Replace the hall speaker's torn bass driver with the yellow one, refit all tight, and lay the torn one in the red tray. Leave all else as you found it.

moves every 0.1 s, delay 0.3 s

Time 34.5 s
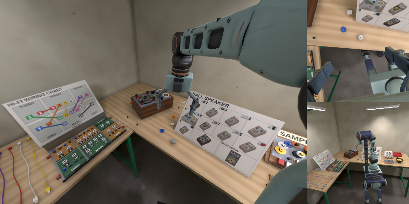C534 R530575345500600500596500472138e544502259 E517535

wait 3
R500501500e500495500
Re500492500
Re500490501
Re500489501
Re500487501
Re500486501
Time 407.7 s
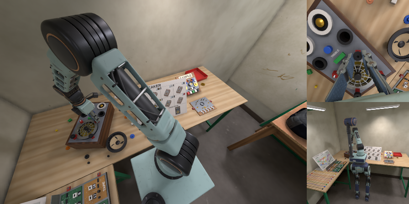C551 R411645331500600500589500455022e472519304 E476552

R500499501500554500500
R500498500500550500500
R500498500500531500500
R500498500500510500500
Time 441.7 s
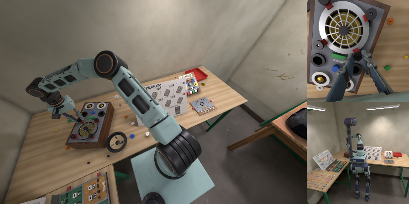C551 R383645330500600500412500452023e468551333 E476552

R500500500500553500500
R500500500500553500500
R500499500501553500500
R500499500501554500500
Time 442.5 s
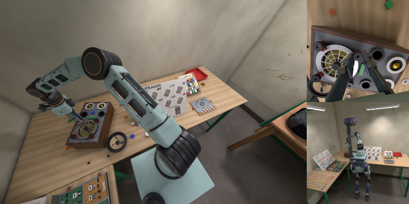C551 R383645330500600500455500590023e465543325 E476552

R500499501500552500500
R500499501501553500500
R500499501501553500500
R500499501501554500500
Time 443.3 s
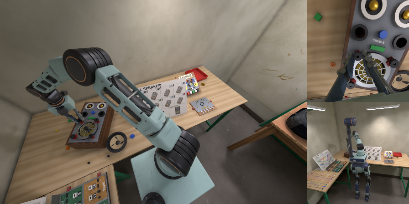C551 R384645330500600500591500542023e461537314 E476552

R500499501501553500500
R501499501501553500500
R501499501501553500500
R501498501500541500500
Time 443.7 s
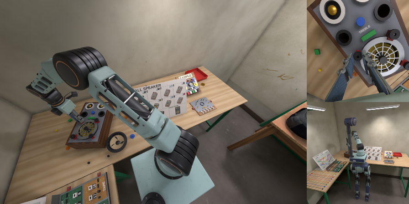C551 R384645330500600499593500464023e459536309 E476552

R501498501500520500500
hold
hold
R501498500500499499510
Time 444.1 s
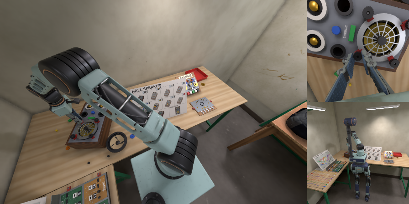C551 R384645330499600500545500411023e457535304 E476552

hold
R500499500
R500501499500500500500
R500501499500496500500
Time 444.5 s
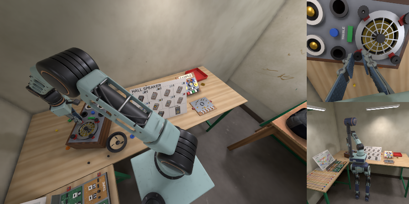C551 R384645330500600500541500409025e457535303 E476552

R500500500500478500500
R500501500500458500500e506502513
R501501500500448500500
R501500500500446500500
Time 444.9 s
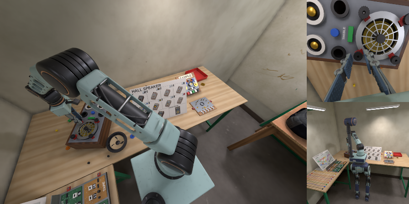C551 R384645330500600500542500409033e457535303 E476552

R500500500500447500500
R500501500500448499500
R500501500500447500500
R500500500500447500500e506505515
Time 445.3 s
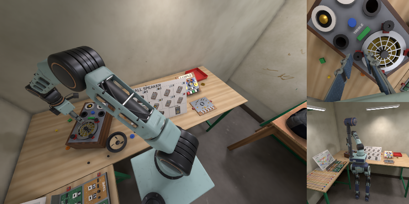C551 R384645330500600500592500460033e459535309 E476552

R500499500500448500500
R499500500500447500500
R499501500500447500500
R500500500500447500500
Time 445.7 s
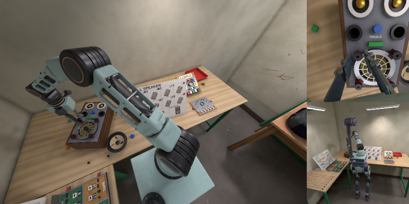C551 R384645330500600500593500538033e461537314 E476552

R501500500500447500500
R501501500500447500500e504508514
R500501500500446499500
R499500500500447500500
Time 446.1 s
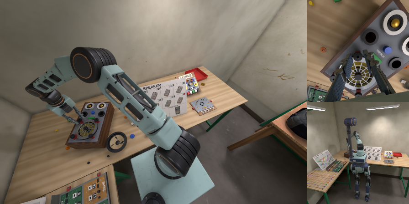C551 R383645330500600500538500593033e464539320 E476552

R499500500500447500500
R501500501500447500500
R500501500500447500500e504511512
R500500500500448500500
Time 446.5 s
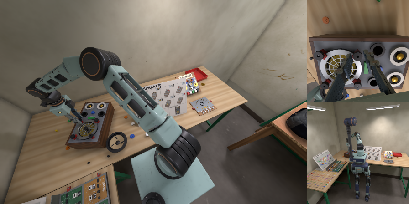C551 R383645330500600500459500591033e465543325 E476552

R500500500500447500500
R500500500500446500500
R500500500500447500500
R500500500500448500500e503510509
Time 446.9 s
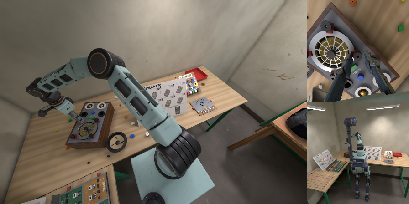C551 R383645330500600500410500544033e467547329 E476552

R500500500500447500500
R499501500500451500500
R500500500500469500500
R500500500500489500500
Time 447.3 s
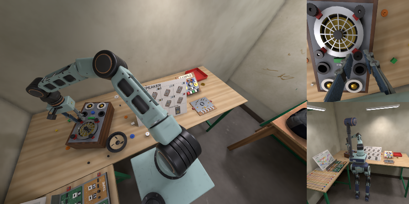C551 R383645330500600500410500457033e468551333 E476552

R500500500
hold
R500500500500500500480
hold
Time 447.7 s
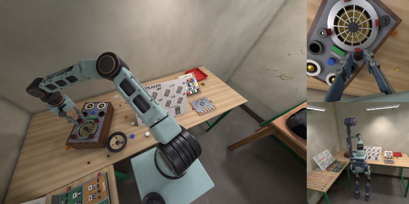C551 R383645330500600500439500420033e468553334 E476552

hold
hold
hold
hold
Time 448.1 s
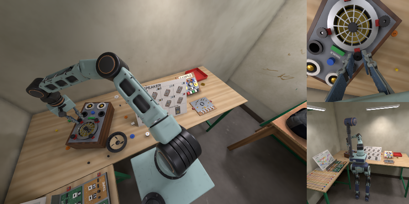C551 R383645330500600500440500420024e468553334 E476552

R500500500500504500500
R500500500500522500500
R500500500500542500500e499495496
R500500500500551500500
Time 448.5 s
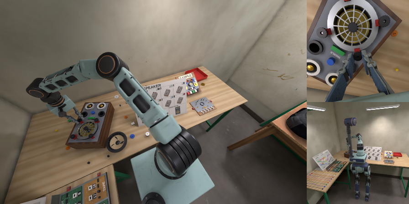C551 R383645330500600500439500421023e468553335 E476552

R500500500500553500500
R500500500500553500500
R500500500501553500500
R500500500501553500500e498491492
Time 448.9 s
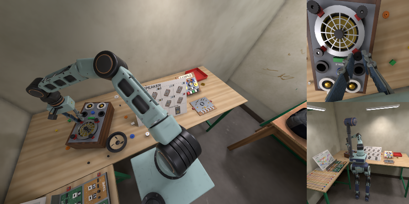C551 R383645330500600500404500471023e468551333 E476552

R500500500500553500500
R500500500500554500500
R500499500500553500500
R500499500501553500500
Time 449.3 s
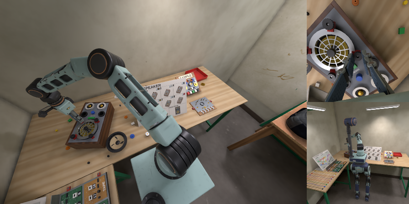C551 R383645330500600500412500548023e466547329 E476552

R500499500501553500500
R500499500500554500500e497493490
R500499500500553500500
R500499500501553500500
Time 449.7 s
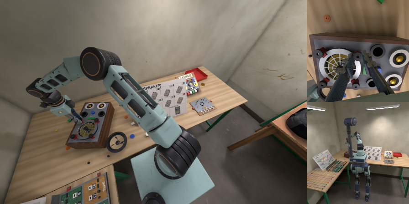C551 R383645330500600500474500596023e465543324 E476552

R500499500500553500500
R500499500500553500500
R500499500501553500500e496495489
R500499500500553500500
